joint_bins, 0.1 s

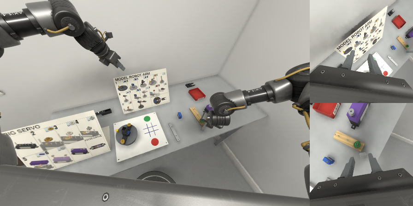R joints 95 31 -130 121 -68 -41 28, 493 -307 138, 43 -22 -88, -46 -89 0, 41. L joints 115 41 -106 95 -62 6 -62, 648 256 406, 43 -25 -87, -50 -87 0, 40. Torso joints 836. Base. Head 5 50. Camera 127 7 727, 64 6 -77, 9 -100 0

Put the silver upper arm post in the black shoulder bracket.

126 130 128 126 131 126 124 96 128 128 128 128 128 128 128 92 128 128 128 128 128 128
